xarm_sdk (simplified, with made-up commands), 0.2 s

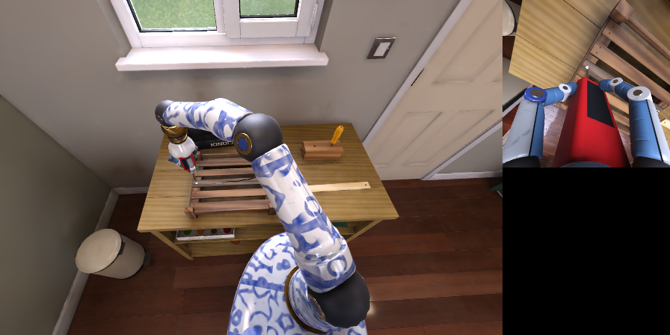R 416 483 189, -1 4 -100, 25 -97 -4, 39, tips 0 -24 145, 27 15 145, -25 13 145. Base. Camera 11 163 810, 57 10 -82, 17 -99 0
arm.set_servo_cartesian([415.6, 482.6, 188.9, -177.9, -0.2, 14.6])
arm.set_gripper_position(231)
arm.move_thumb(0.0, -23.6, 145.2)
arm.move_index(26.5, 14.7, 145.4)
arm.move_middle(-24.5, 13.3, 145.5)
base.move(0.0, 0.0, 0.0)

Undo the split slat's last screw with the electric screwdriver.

arm.set_servo_cartesian([416.1, 484.5, 179.5, -178.3, -0.1, 14.6])
arm.set_gripper_position(144)
arm.move_thumb(0.0, 6.8, 127.7)
arm.move_index(-11.6, -6.8, 119.4)
arm.move_middle(13.5, -8.1, 118.5)
base.move(-0.2, 0.1, 0.0)
